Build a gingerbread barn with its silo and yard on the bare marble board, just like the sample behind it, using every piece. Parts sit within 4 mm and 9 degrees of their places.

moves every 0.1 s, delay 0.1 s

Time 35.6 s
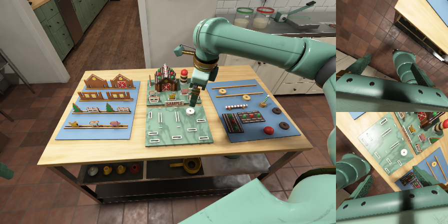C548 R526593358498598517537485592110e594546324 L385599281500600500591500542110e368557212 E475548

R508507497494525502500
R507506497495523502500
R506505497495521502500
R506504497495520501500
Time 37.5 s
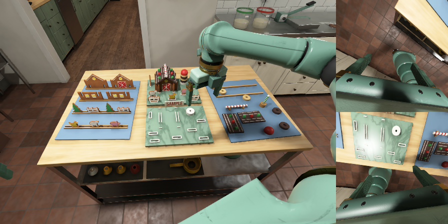C548 R532597355500600500590500543110e597544323 L385597281500600500591500542110e368557212 E475548

Re501507501 Le498505502
Re501508502 Le497506503
Re500509502 Le497507503
Re500510502 Le497507504
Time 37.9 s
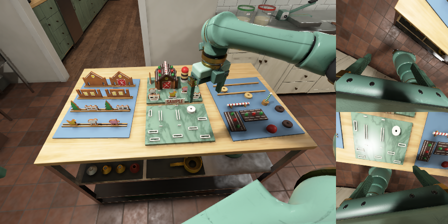C548 R532592354500600500590500543110e597542322 L385592280500600500591500542110e367554212 E475548

Re500510503 Le497507504
R500500499e500511503 Le496509504
Re500512503 Le496509505
Re499513504 Le496509505
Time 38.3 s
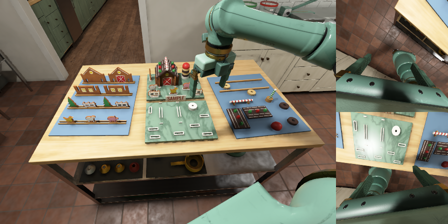C548 R533583352500600500590500543110e598538321 L386583277500600501591500542110e366549211 E475548

Re499513504 Le496509506
Re499513504 L499499500e497509506
Re499511503 L499499499499500501500e497508505
Re499510503 Le497507505
